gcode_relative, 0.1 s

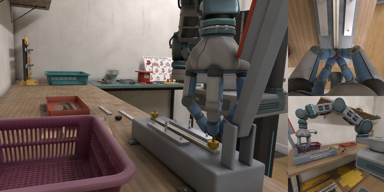R 521 370 115, 1 6 -100, -59 81 4, 9, tips 0 -14 157, 15 0 157, 0 14 158, -13 0 157. Camera 871 664 230, -54 -83 -15, -84 54 3

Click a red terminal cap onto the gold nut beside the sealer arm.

G91 G1 X0.2 Y0.5 Z-1.8 A0.0 B0.0 C0.0 S0.0
